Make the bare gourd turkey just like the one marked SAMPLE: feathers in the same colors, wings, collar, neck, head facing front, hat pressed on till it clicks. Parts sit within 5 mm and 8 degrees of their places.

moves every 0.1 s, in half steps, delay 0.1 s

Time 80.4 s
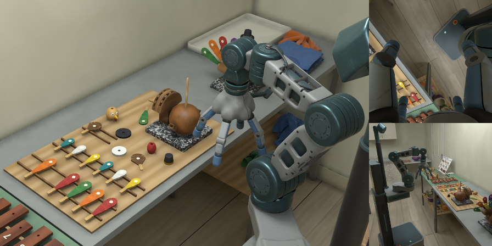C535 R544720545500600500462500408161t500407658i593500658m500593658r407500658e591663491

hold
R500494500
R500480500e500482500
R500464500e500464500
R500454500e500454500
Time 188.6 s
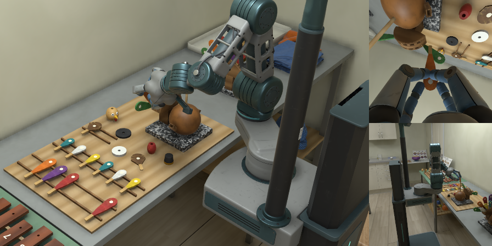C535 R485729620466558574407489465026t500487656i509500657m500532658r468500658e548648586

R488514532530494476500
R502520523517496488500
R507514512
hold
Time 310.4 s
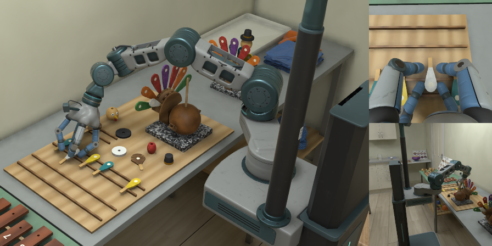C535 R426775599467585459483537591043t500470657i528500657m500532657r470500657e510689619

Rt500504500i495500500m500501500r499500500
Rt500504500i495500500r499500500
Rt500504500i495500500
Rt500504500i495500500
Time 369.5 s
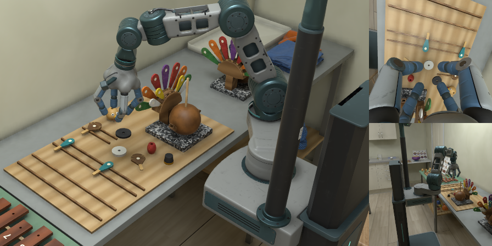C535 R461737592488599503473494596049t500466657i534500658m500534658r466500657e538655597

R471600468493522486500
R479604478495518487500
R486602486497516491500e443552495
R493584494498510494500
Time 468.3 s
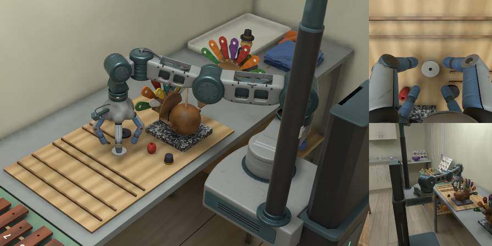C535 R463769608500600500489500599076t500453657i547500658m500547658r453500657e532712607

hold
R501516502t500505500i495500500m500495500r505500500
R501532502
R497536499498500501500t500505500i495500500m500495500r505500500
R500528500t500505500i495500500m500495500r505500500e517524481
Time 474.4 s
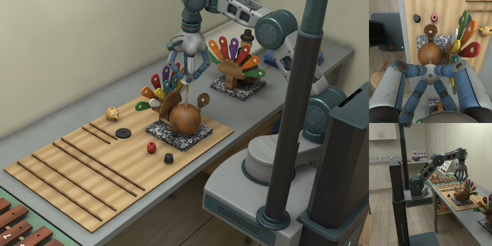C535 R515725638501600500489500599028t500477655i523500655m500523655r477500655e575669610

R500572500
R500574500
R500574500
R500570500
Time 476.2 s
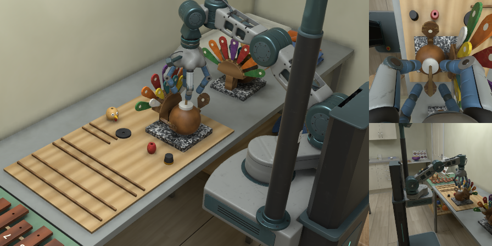C535 R515730637500600500489500599060t500461657i539500657m500539657r461500657e574674609

R484412461501502497500
R473444433503506497500
R464480413503508497500
R461512404503510497500
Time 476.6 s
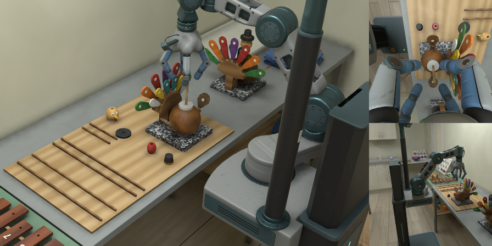C535 R510718625502600502492498600060t500461657i539500657m500539657r461500657e573662603

R457534405503510497500e460532466
R457548411503510497500e452544473
R457558418503510497500e444550482
R458568426505510496500e441558483
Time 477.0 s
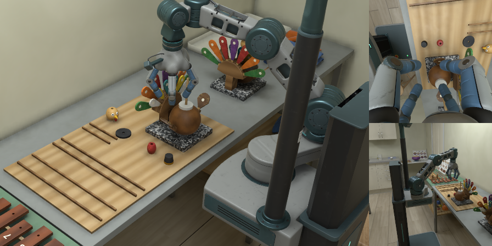C535 R502727605505600505500495600060t500461657i539500657m500539657r461500657e564671597

R457574435505512496500e438566487
R458584449505514496500e439576490
R459590468506514498500e442582498
R465592502506512498500e452590509
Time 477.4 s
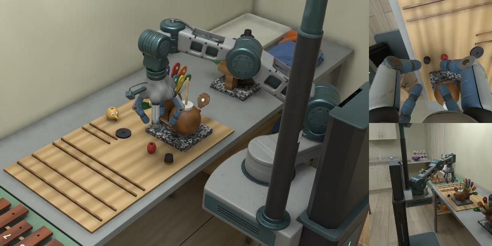C535 R493744594508599508509491599060t500461657i539500657m500539657r461500657e550687595

R471588538504510499500e468590522
R483574570502508499500
R494560583
R500548564
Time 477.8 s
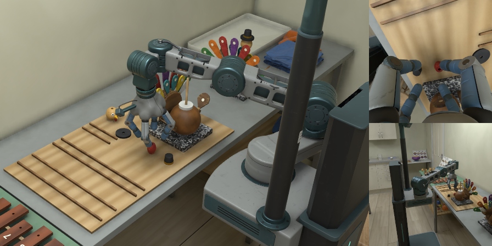C535 R489760606511599510515489598060t500461657i540500657m500539657r461500657e545703602

R502540535
R500524513
hold
hold
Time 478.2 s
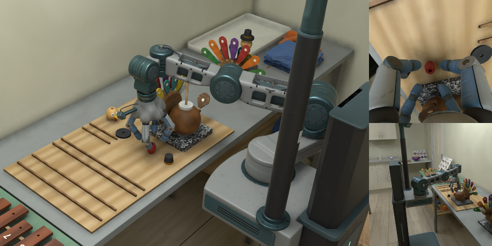C535 R489766610510599510515489598060t500461657i540500657m500539657r461500657e545709604

hold
hold
R500518500t500505500i496500500m500496500r505500500
R500538500500498500500
R502544499t500505500m500496500
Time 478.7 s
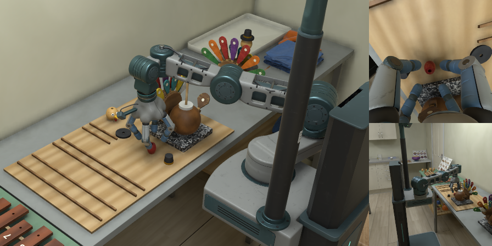C535 R489768610510599510515489598056t500463657i538500657m500538657r462500657e545713604

R502536499t500505500i496500500m500496500r504500500
R502526499t500505500i496500500m500496500r504500500
R500520500t500505500m500496500r504500500
Rt500505500i496500500m500496500r504500500
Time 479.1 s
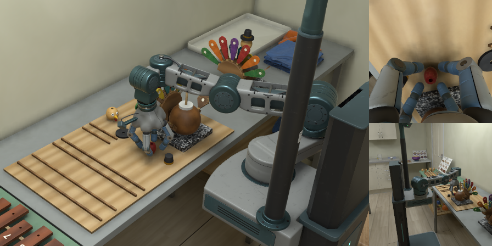C535 R489775610510599510514489598045t500469657i533500657m500533657r467500657e545719604

Rt500505500i496500500m500496500r504500500
Rt500505500m500496500r504500500
Rt500505500i496500500m500496500r504500500
Rt500505500i496500500m500496500r504500500
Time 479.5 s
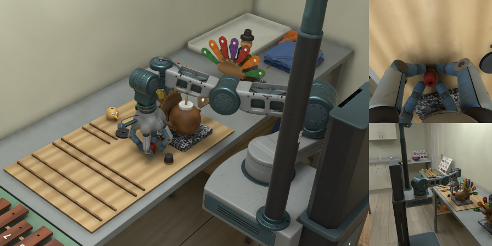C535 R489776610510599510514489598035t500475657i530500657m500529657r472500657e545719604

Rt500505500m500496500r504500500
Rt500505500i496500500m500496500r504500500
Rt500503500i496500500m500499500r504500500
Rt500499500m500501500r505500500
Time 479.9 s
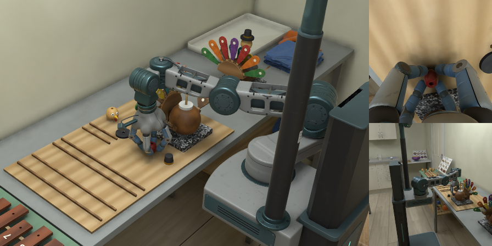C535 R489776610510599510514489598028t500479658i526500657m500526657r475500657e545719604

Ri496500501r499500500
Ri496500501r499500500
Rt500505498i496500498m500494498r505500498
Rt500510496i490500494m500487495r513500494
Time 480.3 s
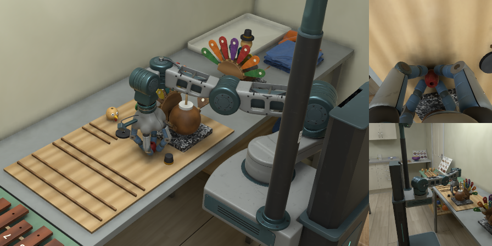C535 R489776610510599510514489598030t500479658i522500658m500527658r475500658e545719604

Rt500513494i485500491m500481492r520500491
Rt500512494i484500491m500481491
R500488500t500511495i485500492r519500491
R500464500
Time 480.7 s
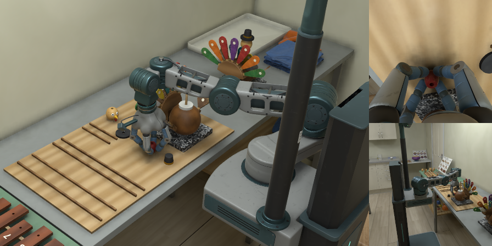C535 R489776610510599510514489598024t500482656i521500656m500525657r478500657e545719604

R498434501
R499410503i485500493
R502396506500498500500
R509394514500494500500
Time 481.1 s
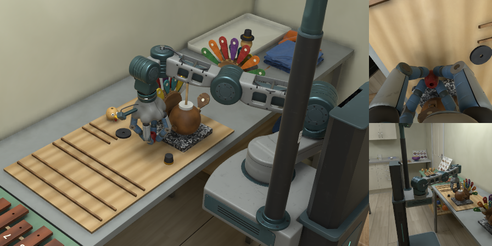C535 R489764611510599510514489598024t500482657i521500656m500525657r478500657e546707604

R518398525500490500500
R530404536500488500500
R540410541499488498500
R549414546499488498500
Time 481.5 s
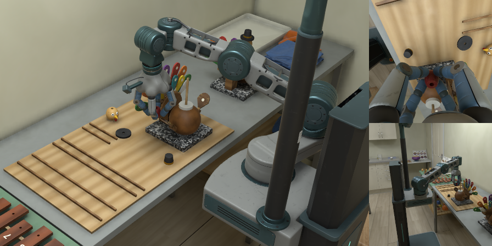C535 R494740617508599511506489599024t500482657i521500656m500525657r478500657e553683606

R553420551499486498500
R558424553500486500500
R560430555500488500500
R566436557501488497500
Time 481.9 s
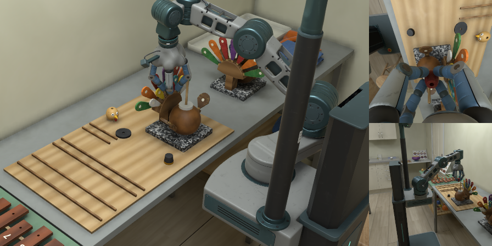C535 R505723627507599511496489599024t500482657i521500656m500525657r478500657e564669609

R556460550501488497500i486501493m501481491r518501491e540460515
R535494532499490498500
R516514515499494498500
hold
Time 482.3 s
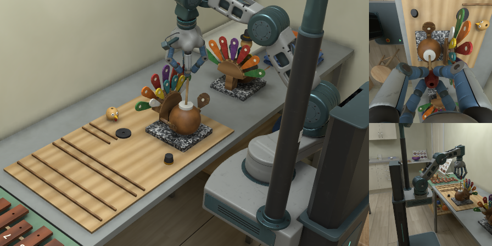C535 R515717636506599512489489599024t500482657i521500656m500525657r478500657e570665612

hold
hold
Ri486501494m501481491r518501491
Ri486501494m501481491r518501491
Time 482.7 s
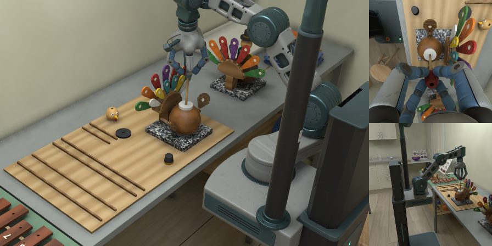C535 R515718637507599512488489599024t500482657i521500656m500525657r478500657e570665612

R500502500i486501494m501481491r518501491
R502506499498500501500i486501493m501481491r518501491
R501506497i486501493m501480491r518501491
R499506498i486502493m502480491r518501491
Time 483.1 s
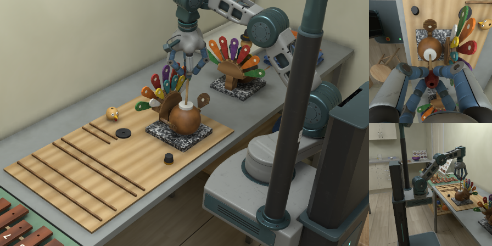C535 R515718636507599512488489599024t500482657i521500657m500525657r478500657e570666612

R498510501i486502494m502480491r518502491
R500512500i487502494m502481491r518502491
R500514500i487502494m502481491r518502491
R500520500i486502493m502481491r518502491e501526491
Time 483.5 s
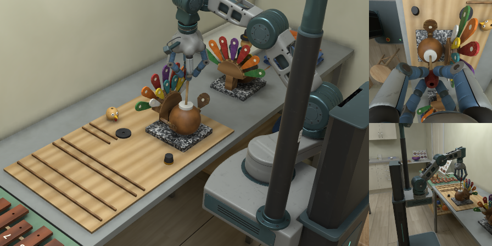C535 R515720636507599511488489599024t500482657i521500657m500525657r478500657e569668612

R500540500i486502493m502480490r518502491
R499556498501500502500i487502494m502480491r518502491
R498566501i487502494m502481491r518502491e494568489
R500568500i487502494m502481491r518502491e495572487
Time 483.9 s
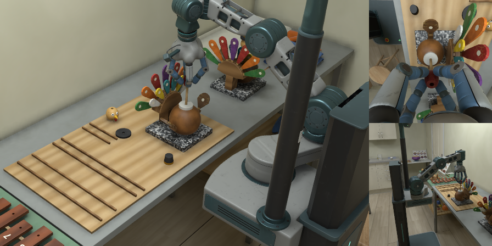C535 R515730637506599512488489599024t500482657i521500657m500525657r478500657e568679610

R499566498i487502494m502480491r518502491e494568489
R500564500i487502494m502480491r518502491e495566491
R500544500i487502494m502480491r518502491e497548492
R500522500i487502494m502480491r518502491
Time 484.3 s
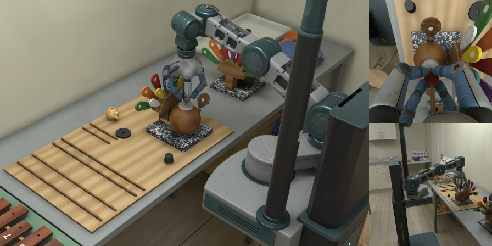C535 R515743636506599511488489599024t500482657i521500657m500525657r478500657e568692608

Ri487502494m502480491r518502491
Ri487502494m502480491r518502491
Ri487502494m502480490r518502491
Ri487502494m502480490r518502491
Ri487502494m502480490r518502491
Rt500505498i493501497m501490496r509501496
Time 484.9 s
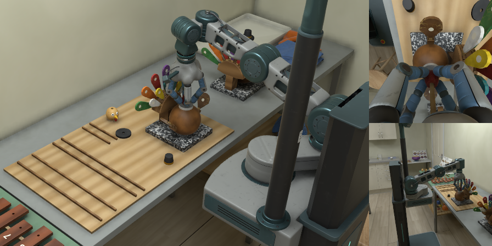C535 R515745636506599512488489599024t500482657i521500657m500525657r478500657e568692608

R500502500500502500500t500501500i499500500m500500501r501500500
R500498500t500498500i502500500m500502500r498500500
R500492500500500500500t500496500i504500500m500504500r496500500
R500476500t500486500i511500500m500510499r490500500
R500456500t500474500i523500500m500524499r477500499
